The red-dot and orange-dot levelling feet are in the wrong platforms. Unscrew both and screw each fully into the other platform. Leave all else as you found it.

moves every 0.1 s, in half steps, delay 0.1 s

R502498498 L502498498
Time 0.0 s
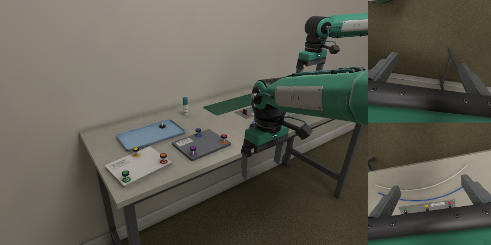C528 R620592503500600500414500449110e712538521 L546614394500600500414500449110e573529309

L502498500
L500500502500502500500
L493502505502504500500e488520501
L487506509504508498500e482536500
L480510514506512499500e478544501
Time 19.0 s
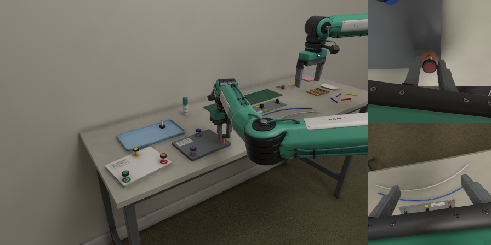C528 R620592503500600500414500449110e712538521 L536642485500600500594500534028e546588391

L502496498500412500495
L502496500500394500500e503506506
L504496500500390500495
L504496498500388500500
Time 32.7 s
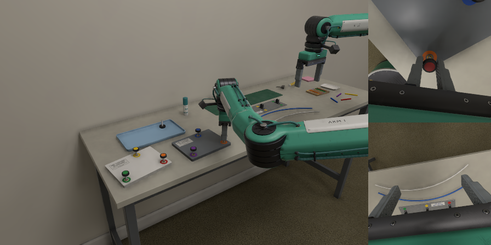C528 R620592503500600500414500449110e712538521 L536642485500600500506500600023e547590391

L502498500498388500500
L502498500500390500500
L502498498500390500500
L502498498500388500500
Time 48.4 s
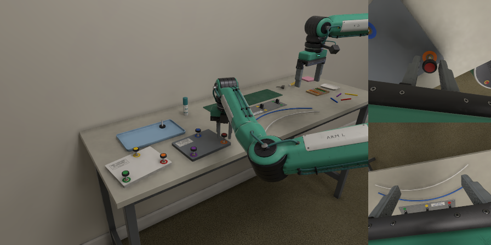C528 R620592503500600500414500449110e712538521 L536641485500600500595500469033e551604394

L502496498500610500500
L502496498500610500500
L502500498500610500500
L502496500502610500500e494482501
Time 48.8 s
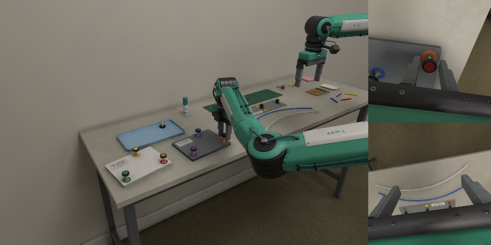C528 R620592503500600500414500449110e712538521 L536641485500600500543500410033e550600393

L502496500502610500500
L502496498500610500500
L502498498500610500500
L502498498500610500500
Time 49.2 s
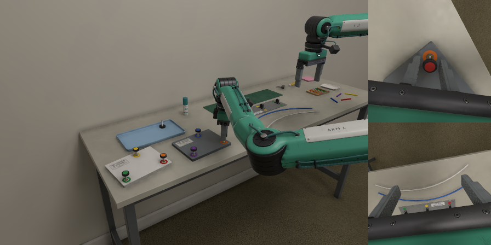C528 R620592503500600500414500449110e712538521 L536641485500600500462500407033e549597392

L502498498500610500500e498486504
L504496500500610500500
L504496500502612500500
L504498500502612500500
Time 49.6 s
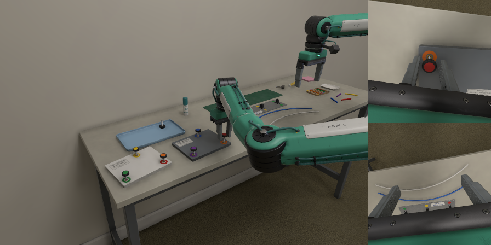C528 R620592503500600500414500449110e712538521 L536641485500600500407500465033e548594392

L502498498500610502500
L502496498500610502500e497486506
L502496500500610500500
L502496500500610500500
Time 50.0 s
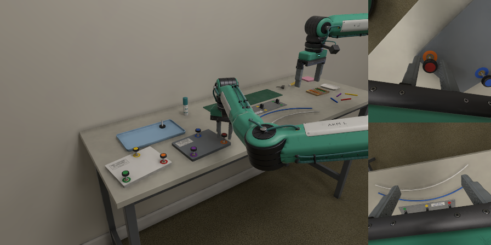C528 R620592503500600500414500449110e712538521 L536641485500600500411500545033e547592392

L502498498502610500500
L502498498502612500500
L502496498500610500500e498486502
L502496500500610500500
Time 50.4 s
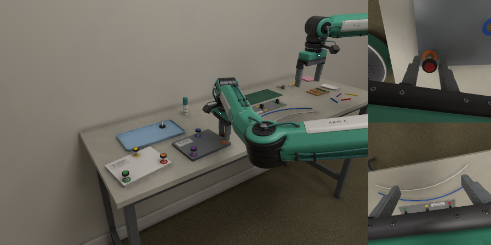C528 R620592503500600500414500449110e712538521 L536641485500600500473500596033e547591391

L502496500502610500500
L504498498502612500500
L502498498500612502500
L502498498500612502500
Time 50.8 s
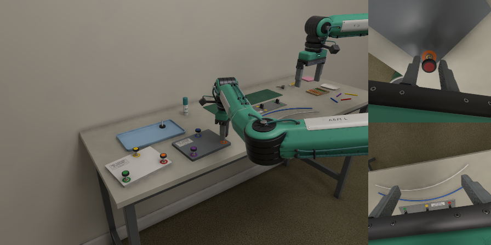C528 R620592503500600500414500449110e712538521 L536641485500600500553500585033e546589391

L504498500500602500495e500488504
L504496500500560500500
L502496500500508500495
L502498498500452500500
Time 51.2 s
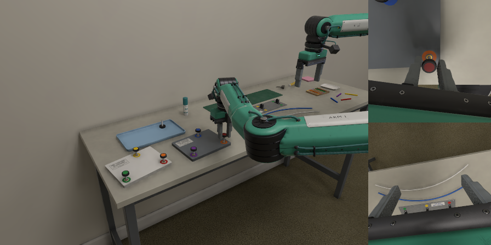C528 R620592503500600500414500449110e712538521 L536641485500600500594500533028e546586392

L502498498500410500495
L502498498500392500500
L502498500500390500500
L502498500500390500500
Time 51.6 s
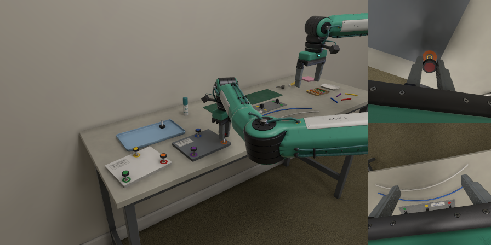C528 R620592503500600500414500449110e712538521 L536641485500600500563500577024e546588391

L502496498500390500495e501502506
L502496498500390500500
L502496498500388500500
L504496500498388500500
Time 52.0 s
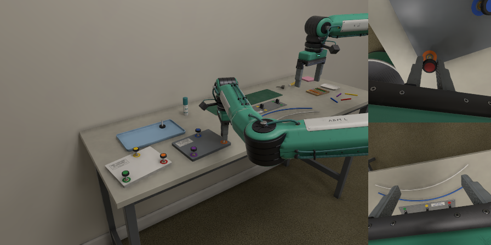C528 R620592503500600500414500449110e712538521 L536641485500600500486500599023e547589391

L504498500498390500500
L504498498500390500500
L502496496500390500500e503510506
L502496498498390500500
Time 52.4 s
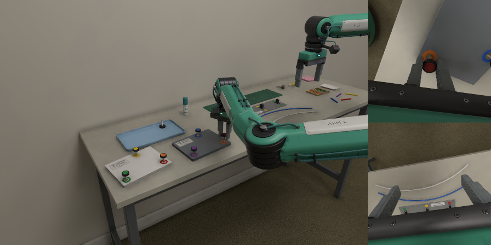C528 R620592503500600500414500449110e712538521 L536641485500600500418500557023e547592392

L502496500498388500500
L502496500500388500500e503506506
L502498498500390500500
L502498498500390500500
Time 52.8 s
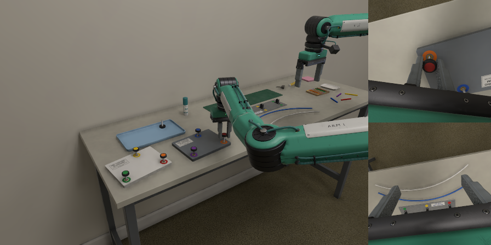C528 R620592503500600500414500449110e712538521 L536641485500600500403500477023e548594392

L502496498500388500500
L502496498500390500500
L502496500500390500500e505510509
L504496500500390500500
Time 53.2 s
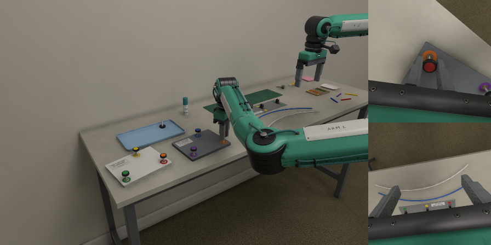C528 R620592503500600500414500449110e712538521 L536641485500600500451500413023e549597392

L504496498500390500500
L502496498500390500500
L502496498500388500500e505510509
L504496500500388500500
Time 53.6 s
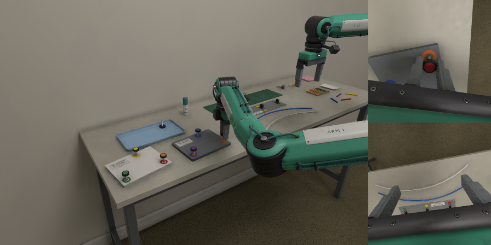C528 R620592503500600500414500449110e712538521 L536640485500600500531500405023e550600393

L502494500500390500500
L502494498500390500500
L502496498500396500500
L502498500500434502500
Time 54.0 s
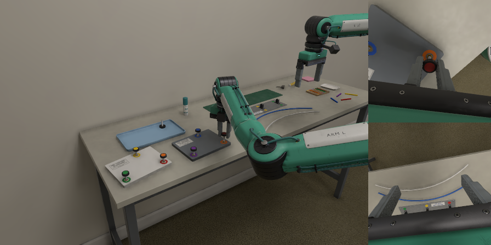C528 R620592503500600500414500449110e712538521 L536640485501600500591499458023e551603394

L504498498
hold
L502496498500500500500
R502498498498502502460 L502496500500504500500
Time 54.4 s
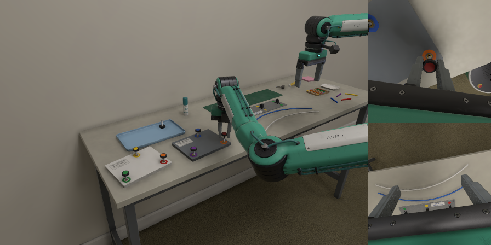C528 R620592503500600500414500449110e712538521 L536640485500600500599500486023e552604394

R496502502489508505460 L502488500500524500500e495486505
R487504507479516508460 L504478500500550500500
R478508514469526510460 L502464500500576500500
R468512518460534513466 L502452500500592500500
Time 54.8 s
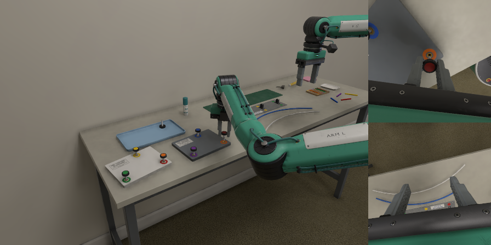C528 R618593504496599489410492457053e713544523 L536637485500600500592500461023e550601394

R459516521456536515500 L504444500500598500500
R455516523456534517500 L506442503500600500500e493462511
R453516523458534517500 L507440505500602500500e492458513
R453516523458536515500 L509440507500602500500e490446513
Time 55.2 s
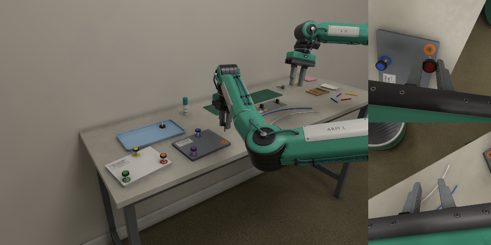C528 R609596508482591464405474483030e713554525 L536627485500600500550500414023e549595395

R453516523456536515500 L512442514500602500500e494446519
R453516525458536517500 L514442518500600498500e499456524
R451518524458536517500 L521450525500600498500e502456532
R449516522458536515500 L525456531500602500500e506458535
